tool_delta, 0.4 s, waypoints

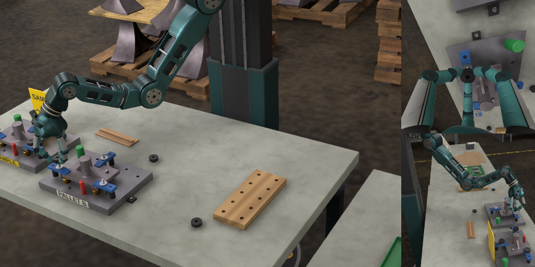R -516 976 1518, -1 100 1, 97 1 25, 26, tips 0 -22 151, 18 10 151, -19 11 151. Base. Camera 1080, -4 52 85, 100 8 0

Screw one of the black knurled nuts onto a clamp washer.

R500500515500500500485t500512494i487494494m514493493 B500500500
